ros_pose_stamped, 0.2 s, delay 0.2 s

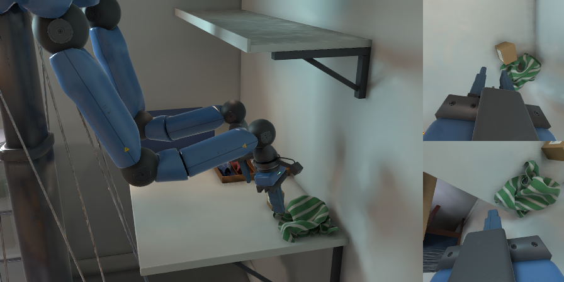R 578 -114 110, 24 -1 -97, 55 83 12, 0. L 537 76 115, 31 -2 -95, 90 -33 30, 33. Base. Camera 363 -1178 709, 3 94 -35, 100 -4 -1
right_pose: {position: {x: 0.5782, y: -0.1137, z: 0.1104}, orientation: {x: 0.292, y: 0.949, z: 0.029, w: 0.119}}
right_gripper: {position: 0.0000}
left_pose: {position: {x: 0.5373, y: 0.0761, z: 0.1154}, orientation: {x: 0.806, y: 0.571, z: 0.121, w: 0.099}}
left_gripper: {position: 0.0330}
base: {forward: 0.0000, left: 0.0000, turn_left: 0.000}

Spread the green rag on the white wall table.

right_pose: {position: {x: 0.5953, y: -0.1235, z: 0.0806}, orientation: {x: 0.222, y: 0.973, z: 0.017, w: 0.060}}
left_pose: {position: {x: 0.5375, y: 0.0770, z: 0.1152}, orientation: {x: 0.806, y: 0.571, z: 0.121, w: 0.100}}
base: {forward: -0.0001, left: 0.0003, turn_left: 0.000}
